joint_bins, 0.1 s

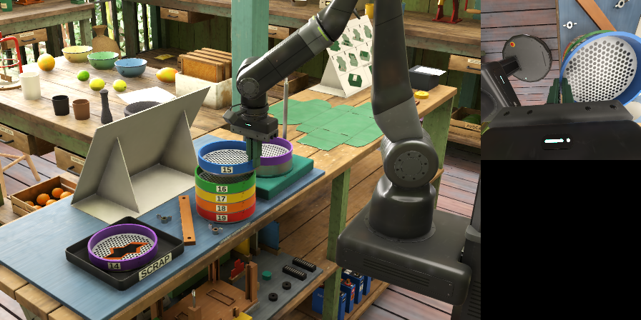R joints -24 22 107 0 51 118, 416 88 178, 0 0 -100, 100 -7 0, 4. Torso joints 528. Camera -261 1218 796, 49 -77 -42, -84 -54 0

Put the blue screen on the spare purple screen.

132 118 136 128 129 124 0 128
